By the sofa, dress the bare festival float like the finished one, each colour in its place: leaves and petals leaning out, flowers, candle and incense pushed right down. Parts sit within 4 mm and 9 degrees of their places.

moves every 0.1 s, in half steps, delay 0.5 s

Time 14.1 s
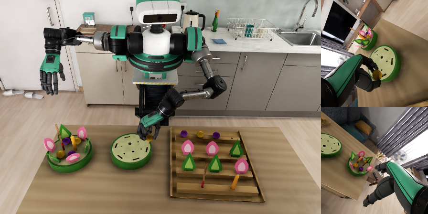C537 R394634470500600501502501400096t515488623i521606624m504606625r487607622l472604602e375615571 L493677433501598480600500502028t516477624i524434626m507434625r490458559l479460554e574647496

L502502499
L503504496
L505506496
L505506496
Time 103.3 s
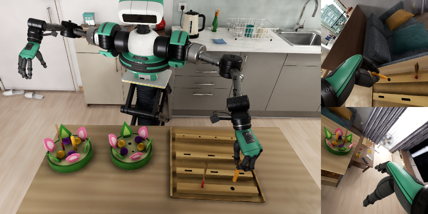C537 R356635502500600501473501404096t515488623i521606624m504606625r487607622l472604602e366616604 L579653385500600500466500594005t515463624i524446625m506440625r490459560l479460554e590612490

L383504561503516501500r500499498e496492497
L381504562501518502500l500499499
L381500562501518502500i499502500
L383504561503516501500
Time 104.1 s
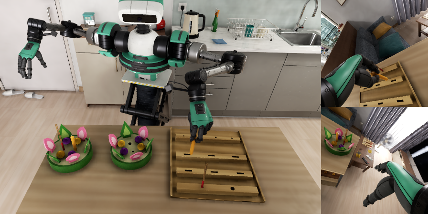C537 R356635502500600501473501404096t515488623i521606624m504606625r487607622l472604602e366615604 L534647408501600500487501599004t516463624i524447625m507440625r490457556l478458551e592610492

L385504560503516501500
L385518560501516502500
L390540558500516500500
L406570550500514500500
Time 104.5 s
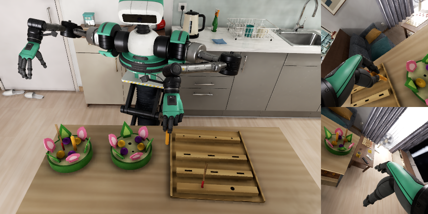C537 R356635501500600501473501404096t515488623i521606624m504606625r487607622l472604602e366615604 L510647420501600499499501600005t515463624i524447626m507440625r490457556l478458551e585608486

L427586537501510502500t499494498i500501499e455524475
L458574523501506502500
L483550511r500500501l501501501
L496524502i499500500
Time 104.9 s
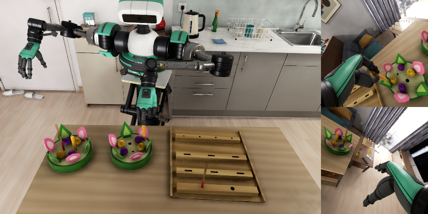C537 R355634502500600501473501404096t515488623i521606624m504606625r487607622l472604602e366615604 L486651433500600500511500599005t515463624i524447626m507440625r490457556l478458551e572608477

L500508500t499494499
Lr500500501
L500498500500502500500i500501500l500500501
L500498500
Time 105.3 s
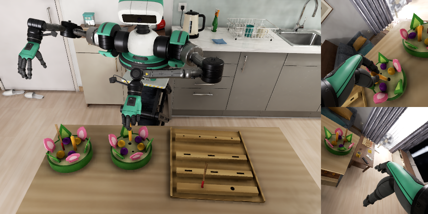C537 R355635501500600501473501404096t515488623i521606624m504606625r487607622l472604602e366615604 L475666438500600500516500599005t515463624i524447625m507441625r490457556l478458551e565612474

hold
hold
L501502502
L499506503
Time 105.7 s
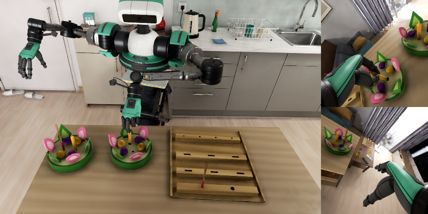C537 R356635502500600501473501404096t515488623i521606624m504606625r487607622l472604602e366615604 L475667438500600500516500599005t515464625i523446625m507441625r490458558l479459552e565613474

L499508503498500501500
L499508503
L499508503
L500508500
L500510500
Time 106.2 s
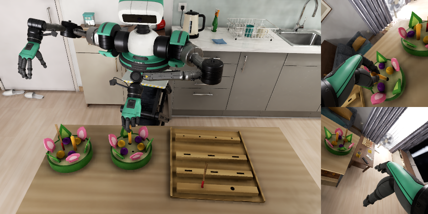C537 R356634502500600501473501404096t515488623i521606624m504606625r487607622l472604602e366615604 L475667438500600500516500599005t515464625i523446625m507441625r490458558l478459553e565613474

L500512500
L501510502
L501506502
Lt500493497m499506497
